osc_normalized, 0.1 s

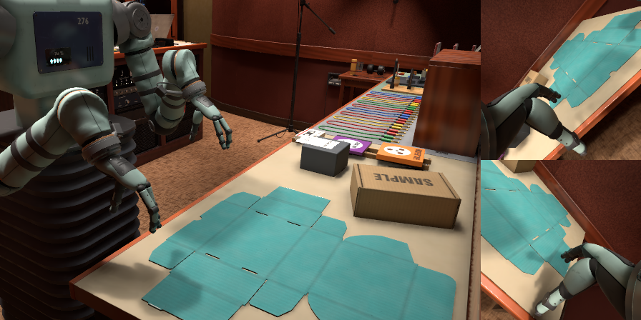R 448 -198 916, -1 0 -100, 100 0 -1, 81, tips 13 -10 103, 18 89 104, 3 90 105. L 379 144 949, 0 0 -100, -100 0 0, 81, tips 13 10 103, 18 -89 104, 3 -90 105. Base. Camera 910 -662 1278, -44 82 -36, 87 49 4

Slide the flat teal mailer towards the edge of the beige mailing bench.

[0.000, 0.001, -0.056, 0.000, 0.000, 0.000, -1.00, 0.000, 0.000, 0.000, 0.000, 0.000, 0.000, 0.000, 0.000, 0.000, -0.001, 0.000, -0.056, 0.000, 0.000, 0.000, -1.00, 0.000, 0.000, 0.000, 0.000, 0.000, 0.000, 0.000, 0.000, 0.000, 0.000, 0.000, 0.000]
